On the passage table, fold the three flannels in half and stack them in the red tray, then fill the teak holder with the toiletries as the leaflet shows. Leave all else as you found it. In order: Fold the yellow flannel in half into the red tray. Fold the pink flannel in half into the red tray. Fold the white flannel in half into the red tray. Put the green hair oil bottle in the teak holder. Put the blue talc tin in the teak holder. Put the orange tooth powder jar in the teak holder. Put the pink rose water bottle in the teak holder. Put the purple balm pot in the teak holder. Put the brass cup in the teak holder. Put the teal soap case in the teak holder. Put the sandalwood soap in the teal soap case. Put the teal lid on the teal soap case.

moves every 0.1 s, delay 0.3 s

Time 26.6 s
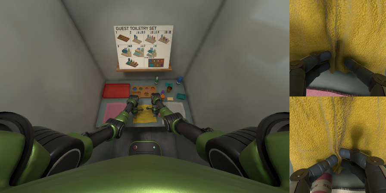C560 R524748339500600500499500600001t500492642i512510644m488510644e543645287 L475748336500600504501504400024t500521644i512479646m488479646e454649279 E500560

Lt500485495i500513496m500512497
Lt500484494i500513496m500513496
Lt500490497m500510497
Lt500496499i500506498m500506498
Li500505499m500505499
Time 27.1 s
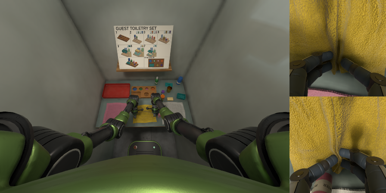C560 R524748339500600500499500600001t500492642i512510644m488510644e543645287 L475748336500600504501504400013t500514642i512483645m488484645e454649279 E500560

Lt500497499
Lt500491497i500509497m500510497
Lt500488495i500512496m500513496
Lt500481491i500518493m500518493
Lt500480489i500518492m500518492
Lt500480489i500519492m500518492
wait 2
